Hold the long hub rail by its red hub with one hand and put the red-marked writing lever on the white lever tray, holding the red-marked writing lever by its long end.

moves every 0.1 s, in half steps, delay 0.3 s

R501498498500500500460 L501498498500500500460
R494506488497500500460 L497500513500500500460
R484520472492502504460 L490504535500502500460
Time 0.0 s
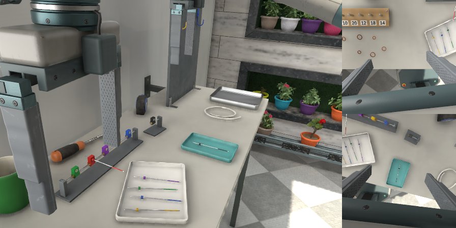C525 R509541430500600500530500595128e582488472 L475554318500600500530500595128e489499235

R468540450487502507460 L481510569500502500460
R452558432480504510460 L472516597500504500460
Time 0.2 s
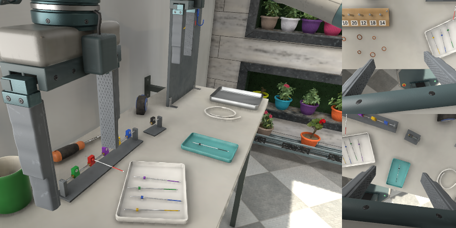C525 R509542430500600500530500595093e582488472 L475554318500600500530500595102e489499235

R443568420476504511478 L467520616500504500479
R443574414473504512500e460552489 L465524622502504501500
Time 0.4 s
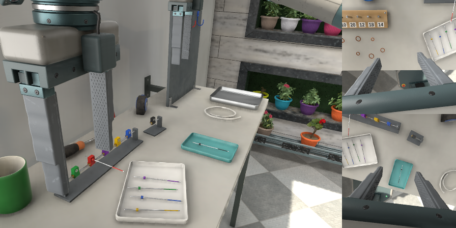C525 R507544427499600497530503595062e581489472 L474555321500600500530500595071e488499237

R442574411472504513500e466556491 L465528622500504503500
R444576413469506514500e471560492 L465530622500504503500
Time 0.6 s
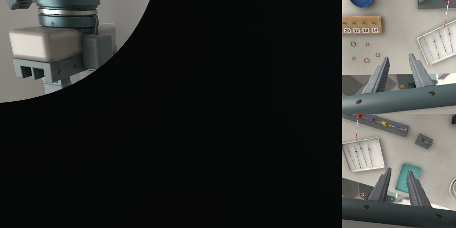C525 R503549421496600491531510595027e579492471 L471557331501600500531500595035e486500245

R444576413466506517500 L466534621502506504500
R446580417464506517500 L464538620503506502500
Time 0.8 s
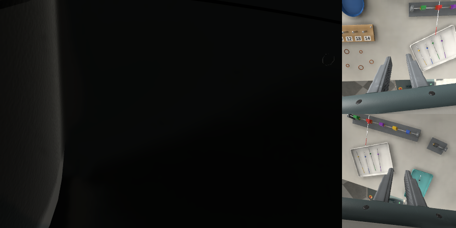C525 R497556414493598483532518593026e575496470 L468559342501600499532500595035e485501257

R447580418464506517500 L467546616503506502500e521522631
R451580420462508519500 L467554614502506501500
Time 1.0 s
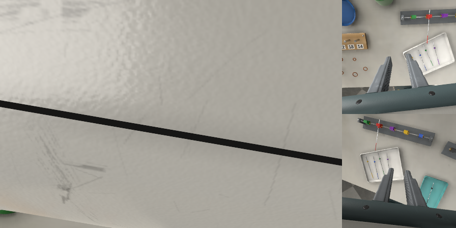C525 R493561408490597476532526591026e572501469 L465561350501600499533501594035e485502268

R456578427460508519500 L470566603500508503500
R464576436460508519500 L473582593502510504500
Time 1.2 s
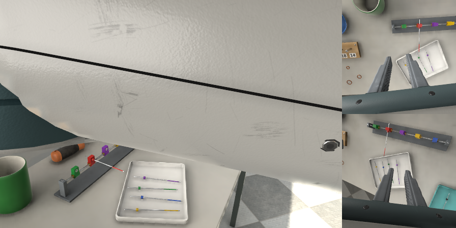C525 R487571399484592464532540586026e570508469 L461566364501600499535500593035e486504280

R471564449464506517500 L480584568502510504500
R480548464473506515500 L488574539502508504500
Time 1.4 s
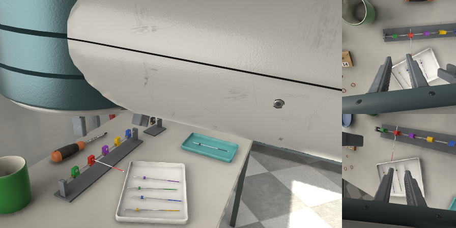C525 R483578392478586454532551580026e569515468 L458571374502600499537500593035e488506292

R489528479481504511500e511544499 L493550515
R497512488
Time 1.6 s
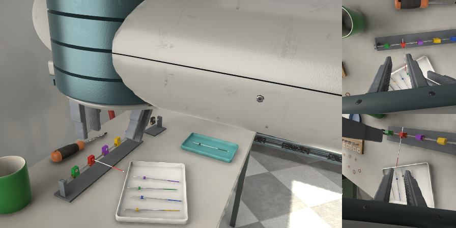C525 R479585387473579444531562572026e570524468 L456578382501600499540500592035e492510303

L500506497
hold
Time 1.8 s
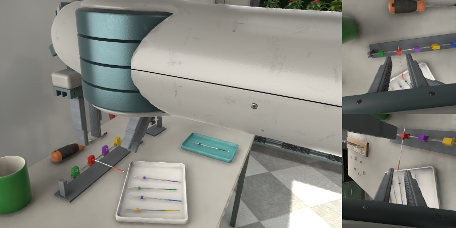C525 R477589384469573439529568567026e571531468 L455585386501600499542500591035e494515310

hold
hold
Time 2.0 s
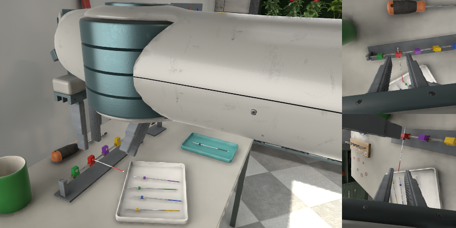C525 R477590383468571437528571565026e572533468 L454587386500600500543500590035e495516311

hold
hold
R502496494 L504496495
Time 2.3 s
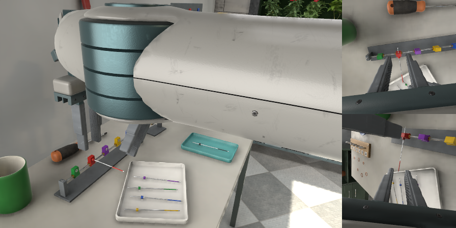C525 R477590383468570437528571565026e572533468 L454587386500600500543500590035e495517310

L505496494
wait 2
L502496497
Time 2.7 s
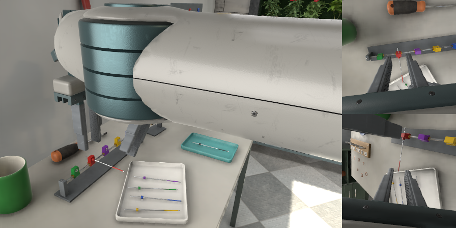C525 R477590383468570437528571565026e572533468 L454587386500600500543500590035e495517310

hold
R501498496500500500488 L502500497
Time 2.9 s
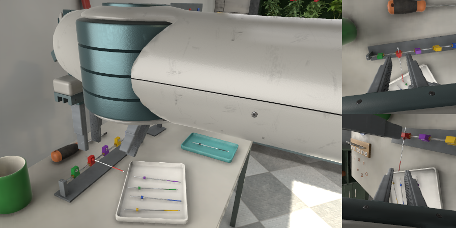C525 R477590383468570437528571565026e572533468 L454587386500600500543500590035e494517310

R497510488 L501514498
R490522477 L501532498500502500500
R487532472 L501544498
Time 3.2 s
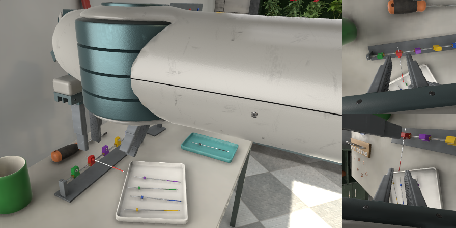C525 R477590383468570437528571565026e572533468 L454587386500600500543500590035e494517310

R485532470 L500546497
R489526476 L500536497
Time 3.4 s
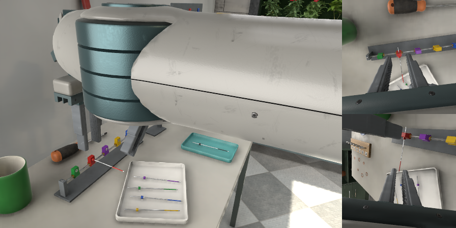C525 R477590382468570437528571565014e572533468 L454587386500600500543500590035e494517310

R492518478502502501500 L502528497
R496510486 L502516497
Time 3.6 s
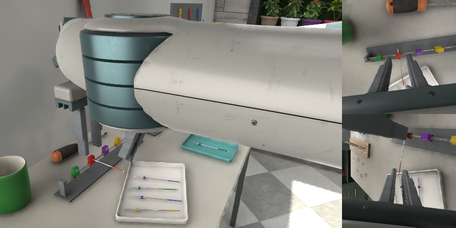C525 R476593380468570437528571565014e570535466 L454592386500600500543500590035e495520310

R497506490 L502508497
L502502497
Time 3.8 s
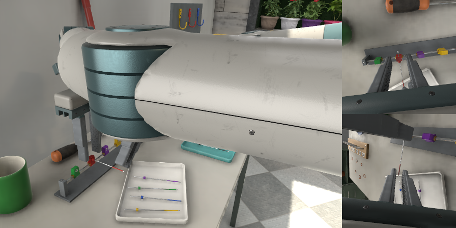C525 R474596377468570437528571565014e568537465 L454596386500600500543500590035e495522311

hold
hold
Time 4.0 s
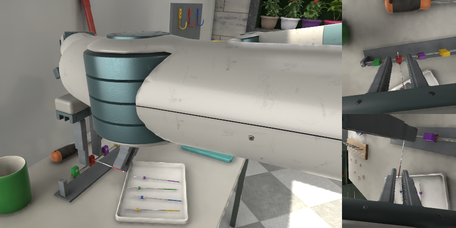C525 R474598376467571437529571565014e567537464 L454598386500600500543500590035e495523311

L502498497501500498466
R502498497
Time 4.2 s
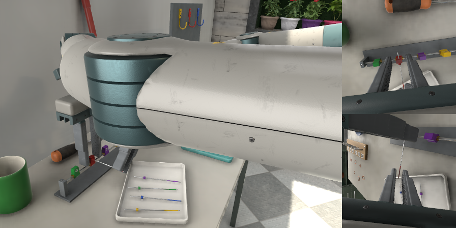C525 R473598376467571437529571565014e567537464 L454598386500600500543500590035e495523311

hold
hold
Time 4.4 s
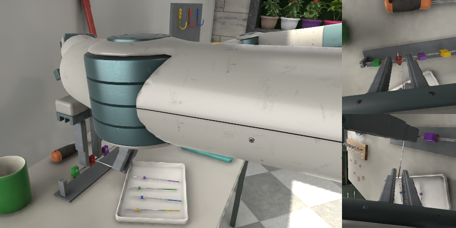C525 R473598376467571437529571565014e567537464 L454598386500600500543500590035e495523311

hold
hold
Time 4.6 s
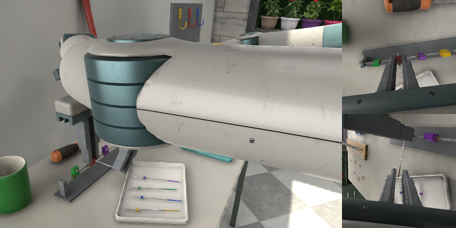C525 R473598376467571437529571565014e567537464 L454598386501600500543500590014e495524311

R501498498500500500486
hold
hold
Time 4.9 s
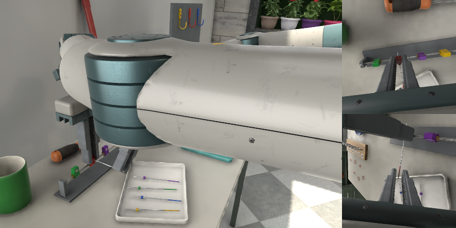C525 R474598376467571437529571565014e567537464 L454598386501600500543500590014e495524311

hold
R502498497
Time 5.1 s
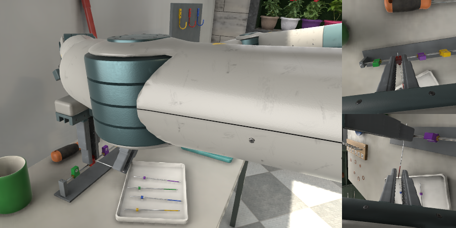C525 R474598376467571437529571565001e567537464 L454598386501600500543500590014e495524311

R505498497
R511498493500498497500
R516498492
R523498487 L502498497
R525498487500500500500
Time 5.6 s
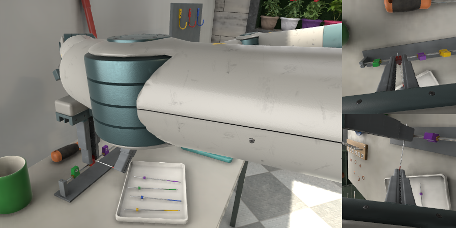C525 R474598376467571437529571564001e567537464 L454598386500600500543500590014e495524311

R531498483
R535498482
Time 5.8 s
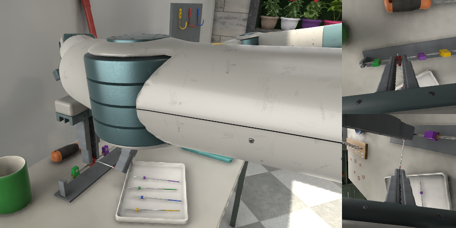C525 R475598375468571437529571565001e567537464 L454598386501600500543500590014e495524311

R531498483
hold
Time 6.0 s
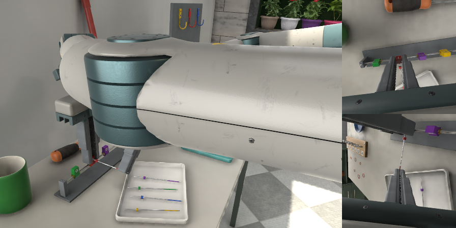C525 R477598375468571437529571565001e568537464 L454598386501600500543500590014e495524311

R508498493
hold
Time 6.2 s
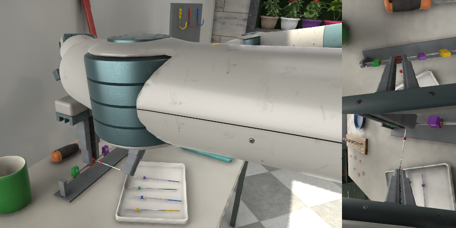C525 R479598373468571437529571564001e569537465 L454598386500600500543500590014e495524311

R502498497
hold
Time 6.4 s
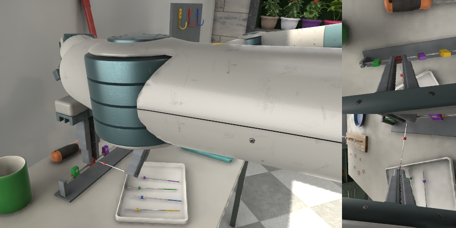C525 R482598372468571437529571564001e570537466 L454598386500600500543500590014e495524311

R504498498503498500500
R508498499511494499500
R519496502521490496500e475468490
R529496508532486492500e469448491
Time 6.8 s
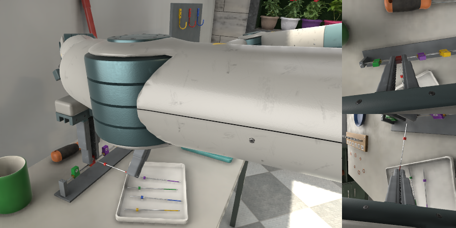C525 R482598372468571437529571564001e570537466 L454598386501600500543500590014e495524311

R544498519537482488500
R556498529540480488500
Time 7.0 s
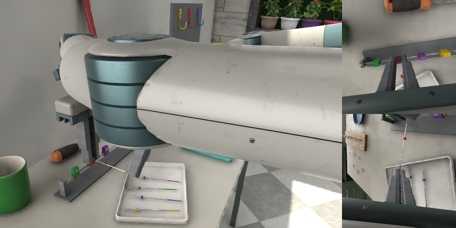C525 R482598372469572438528569566001e569536466 L454598386501600500543500590014e495524311

R562500538540478488500
R566502542541478489500
